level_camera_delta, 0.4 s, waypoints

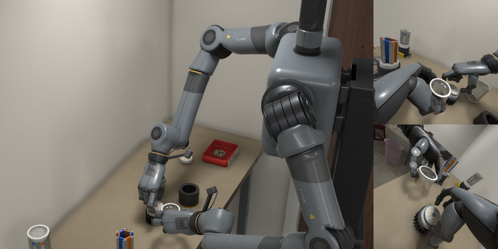R -72 1140 1464, 1 100 -2, -40 -1 -92, 34, tips 17 12 110, 27 80 112, 6 44 68, -13 41 61. L -19 1105 1370, -15 56 81, 98 0 18, 49, tips 17 -13 124, 26 -79 124, 6 -78 125, -14 -42 57. Camera 1198, 1 50 87, 100 -3 0

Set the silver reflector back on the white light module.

R503448501500475500501t500499500i500500500m500499506r500499506 L500500500500500500486t502477496i499513498m500512497r500501500
